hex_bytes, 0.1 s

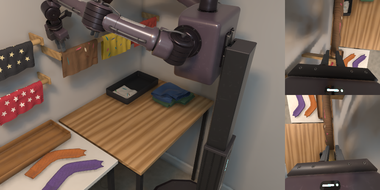R -243 515 1381, -32 95 -8, -77 -21 60, 20. L -378 522 1210, 0 94 33, 77 21 -60, 20. Base. Camera 1822, 1 54 84, 100 -3 0

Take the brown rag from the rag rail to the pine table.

7F980480F800800800D197FF7FF806800800800D1A800800800
